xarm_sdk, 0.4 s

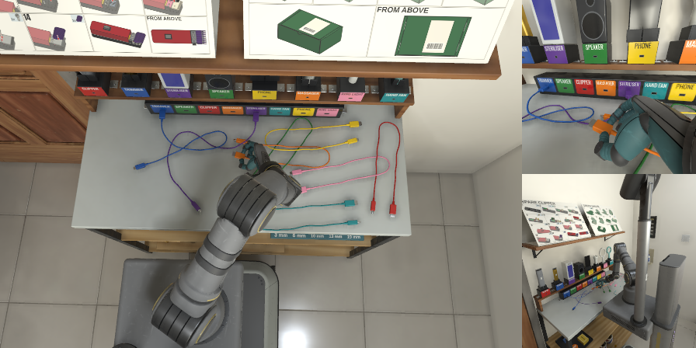R 479 -80 36, 13 71 -69, 98 -17 0, 6, tips 15 25 90, 15 51 91, 5 37 58. Base. Camera 90 -152 1145, 29 1 -96, 3 -100 0
arm.set_servo_cartesian([479.3, -80.3, 35.7, 179.8, -46.2, 80.1])
arm.set_gripper_position(62)
arm.move_thumb(15.0, 25.2, 90.2)
arm.move_index(15.0, 50.6, 91.5)
arm.move_middle(5.1, 36.9, 58.1)
base.move(0.0, 0.0, 0.0)

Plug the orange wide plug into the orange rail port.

arm.set_servo_cartesian([467.1, -136.6, 99.7, 177.8, -60.7, 61.0])
arm.set_gripper_position(0)
arm.move_thumb(16.0, 39.3, 83.2)
arm.move_index(18.0, 36.5, 82.7)
arm.move_middle(5.1, 36.9, 55.3)
